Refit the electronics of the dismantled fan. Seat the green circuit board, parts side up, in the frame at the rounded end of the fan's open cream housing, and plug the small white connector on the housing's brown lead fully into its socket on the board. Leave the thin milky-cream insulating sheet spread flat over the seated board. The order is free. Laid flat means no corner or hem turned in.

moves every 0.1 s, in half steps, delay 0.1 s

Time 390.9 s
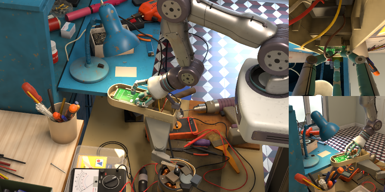C543 R508764530434571527435465433021t500483623i515508623m485509623e530670521

R503504501t500504500i496498500m505497500
R502504499
Rt500505500i497498500m505497499
Rt500501500i498499500
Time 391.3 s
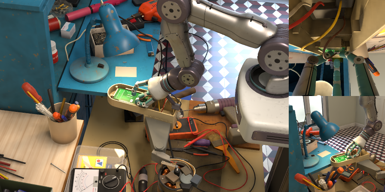C543 R508765530434571526435465433014t500486623i511507623m488507624e530671521

Rt500503498i496498498m505497497
Rm504498498
Rt500504499i496498498
hold
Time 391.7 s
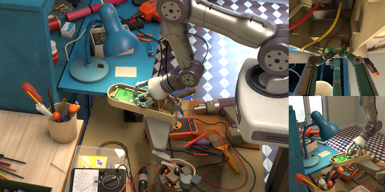C543 R508765530434571526435465433009t500487623i510506623m493504621e530671521

hold
hold
Rt500502499i498499499m499501501
Rt500500499i501500500m496502501
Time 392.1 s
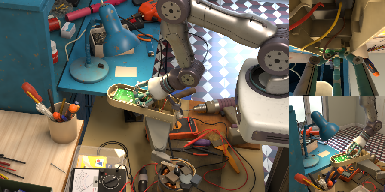C543 R508765530434571526435465433008t500487623i510506623m494504621e530671521

Rt500498500i502501501m494504502
Ri502501501
Ri503501500
hold
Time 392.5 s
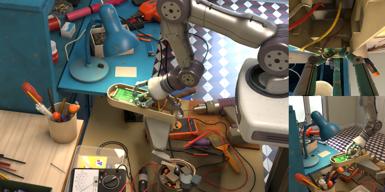C543 R508765530434571526435465433014t500485623i511507623m489506623e530671521

R501502502i503502500
Ri503502501
R501504502
Rt500505500i499499501m504498500
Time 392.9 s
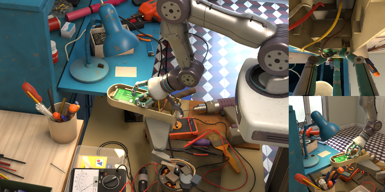C543 R508765530434571526435465433015t500485623i511507622m488507623e530671521

Ri498499501
Rt500501499i501501500m501499499
Rt500506497i495497497m506497497
Rt500507497i493496497m506496497
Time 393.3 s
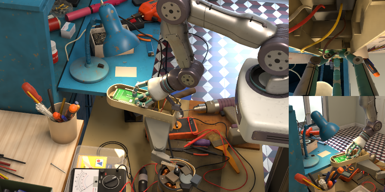C543 R508766530434571526435465433011t500487624i511506623m490506623e530671521

Rt500506498i495497498m504497498
Rt500504499i496498499m501499500
hold
hold
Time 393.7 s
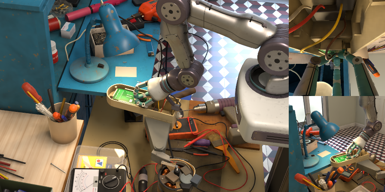C543 R508766530434571527435465433004t500490623i509505622m495503621e530671521

hold
hold
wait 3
R499496503
R499494504t500500499i499500499m497502501
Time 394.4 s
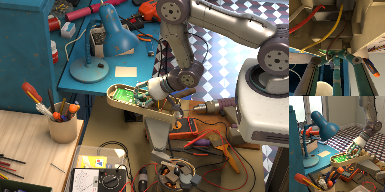C543 R508766530434571527435465433004t500490623i509505623m495503621e530671521

R499494504t500497500i502501500m494503502
R499494503t500494500i505503501m491505502
R499494503t500494500i506503501
R499494503t500494500i505503500m494503500
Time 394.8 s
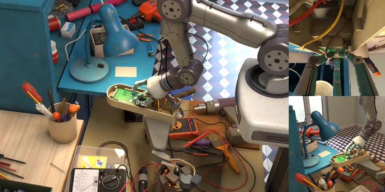C543 R507765530434571527435465433014t500485623i512507623m488507623e530670521

R499494503i504502500m496502500
R499494503
hold
R501498502
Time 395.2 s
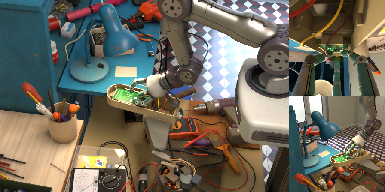C543 R507764531434571527435465433024t500481623i516509623m484509623e531669521

R501498502
hold
hold
hold
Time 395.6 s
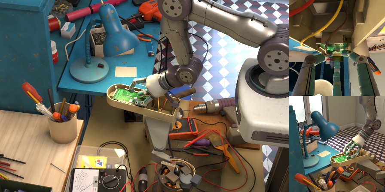C543 R507763531434571527435465433025t500481623i517510623m484510623e531668521

R508504504500502500500t500502499i497498499m503498499
R512508504t500506498i492495497m508496497
R510508505500502500500t500501500i498499500m501499500
R505508502t500503499i496498498m504498498
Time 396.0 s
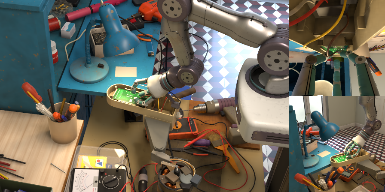C543 R508764531435571527434465433016t500484622i512507622m488507622e531669522

R503506501t500502501i498499501m501499501
R503504501i498499501m502499501
R503502501t500502501
R503502501t500504501i497498501m503498501
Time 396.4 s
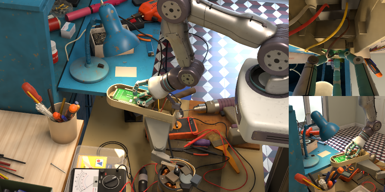C543 R509766531435571528434465433013t500486623i511506623m489506623e531671522

Rt500504500
Rt500502499i497498499m503498499
Rt500506497i492495495m508495495
Rt500509496i488493493m511494493
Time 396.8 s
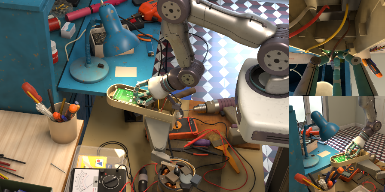C543 R509766531435571528434465433005t500490622i508505623m492505623e531671522

Rt500499500i499499500m501500500
Rt500501499i496498498m503498499
Rt500505497i491495495m507496496
Rt500507497i490494494m508495495
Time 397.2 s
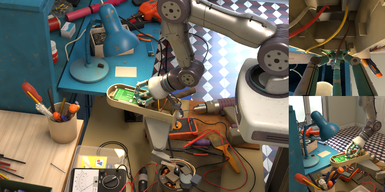C543 R509766531435571528434465433001t500491622i506503622m495503621e531671522

hold
hold
Ri492495495m507496496
R500498500497500499500t500501500i497498499m502499500
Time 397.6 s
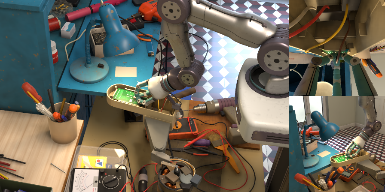C543 R509766531435571528434465433000t500493621i505503622m496503621e531671522

R496492501493500487500t500500501i498499499m501500500
R494486502489500474500t500501500
R494486500486498467500i496498498m502499499
R491488499486498465500t500502499
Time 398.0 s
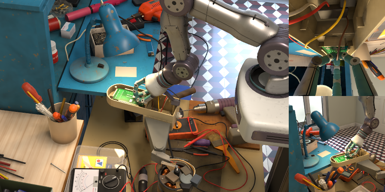C543 R508765531444579524430470435001t500492623i506504623m495503622e532665522

R490490497486498465500i497498498
R490492497486498467500t500501500i498499499m501500500
R492494496486498467500
R492494496486498465500
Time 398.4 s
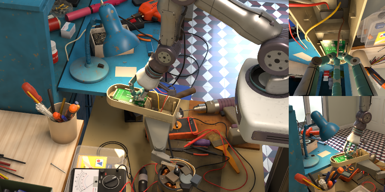C543 R506763530464592514425481436001t500492623i506504623m495503622e535655519

R494496494486498465500t500501500
R494498496487498469500i498499499m501500500
R497500499493498479500
R502500499497500491500
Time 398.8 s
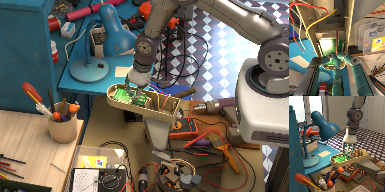C543 R505763529487599505423493437001t500491623i506504623m494503622e535654518

hold
R503500501500500500500
R503500501i498499500
R501502497
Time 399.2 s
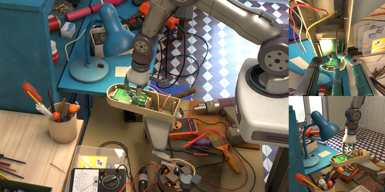C543 R505763529489599504423494437001t500491623i506504623m495503623e535655518

R501504496
R501504497i498499499
R500504500
R498502501
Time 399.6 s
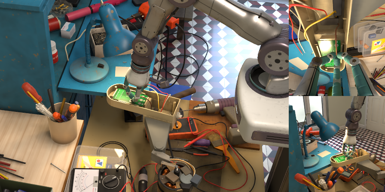C543 R505764529489599504423494437001t500491623i506504624m494503623e534656518

R494500502
R495500504
R495500504
R495500504
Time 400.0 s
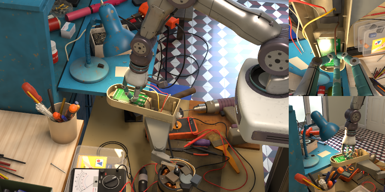C543 R504764529489599504423494437001t500491623i506504624m494503623e534656518

R495498504
R495498504
R494498502
hold
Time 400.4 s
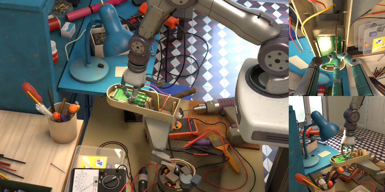C543 R502764530489599504423494437001t500491623i506504624m494503623e534657518

hold
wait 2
R508494504503500508500
R514490504505500515500
R520492503509502525500
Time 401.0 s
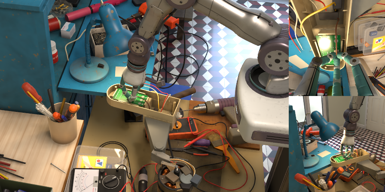C543 R502764530487599505423493437001t500491623i506504624m494503623e534656518

R525496504510502528500
R527500503512502530500
R526502501513502531500
R522502501513504531500
